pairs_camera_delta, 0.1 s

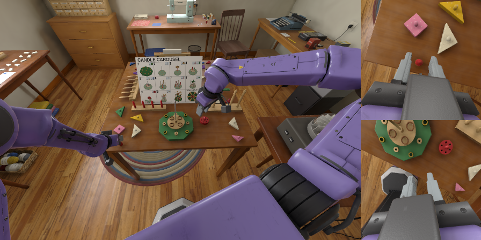R 99 -41 584, -12 49 87, 77 -51 39, 27. L -330 97 669, -8 4 100, 99 -11 8, 39. Base. Camera 1422, 0 -61 -79

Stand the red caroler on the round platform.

R: position x=+0 y=+0 z=+0 | L: position x=+1 y=+24 z=+31 rotation rx=+0.5 ry=+0.0 rz=+0.0
